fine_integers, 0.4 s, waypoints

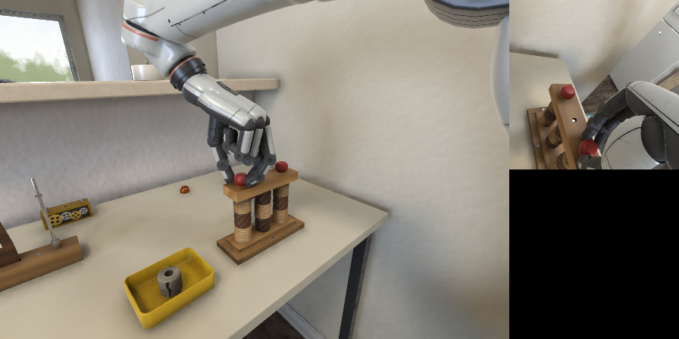R 549 7 178, 0 0 -100, -74 -68 0, 21, tips 22 44 177, 34 87 178, 9 86 178, -14 61 79, -31 59 72. Base. Camera 186 276 360, 72 -60 -36, -65 -76 -1
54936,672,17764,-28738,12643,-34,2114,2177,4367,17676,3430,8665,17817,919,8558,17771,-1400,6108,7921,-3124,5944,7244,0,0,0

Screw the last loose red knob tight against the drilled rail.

54799,627,17886,-31175,3462,-64,2844,2197,3913,17699,3456,9143,17824,916,9102,17785,-1417,6145,7886,-3043,5893,7278,1,-3,1
